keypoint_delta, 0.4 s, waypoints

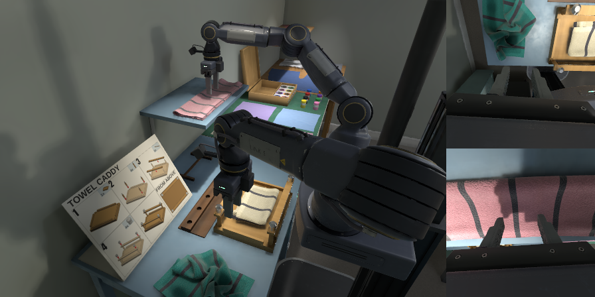R -44 409 1096, 0 100 0, 38 0 92, 57. L 24 496 500, 0 100 0, 47 0 88, 37. Base. Camera 794, 0 54 84, 100 0 0

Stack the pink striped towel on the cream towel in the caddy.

R496505494495500501502500498 L506516480497500501503500499 B500500500
